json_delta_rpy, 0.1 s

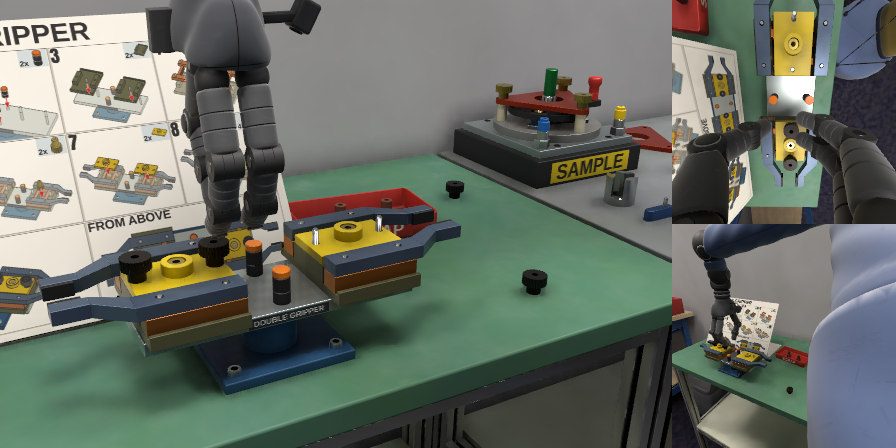R 663 145 145, 0 -1 -100, -94 34 -1, 32, tips 0 -29 177, 15 25 177, -15 27 178. Camera 179 495 362, 66 -65 -38, -70 -71 0

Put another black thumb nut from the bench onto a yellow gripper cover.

{"arm": {"position": {"x": 5.3, "y": -23.1, "z": 2.5}, "grip": 0.26}}
